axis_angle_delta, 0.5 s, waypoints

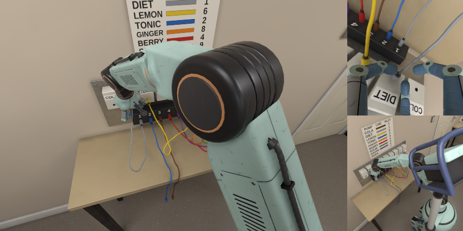R 600 219 1053, 44 -1 -90, -4 100 -2, 32, tips 0 -24 133, 22 12 132, -19 11 132. Base. Camera 53 187 1515, 69 -20 -69, -28 -96 0

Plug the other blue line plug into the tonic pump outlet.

position: -17.9 2.1 0.9; rotation: -0.46 0.37 0.81 20.3; gripper: 3.0; thumb: 0.0 0.1 0.0; index: -0.1 -0.1 0.0; middle: -0.1 0.0 0.0
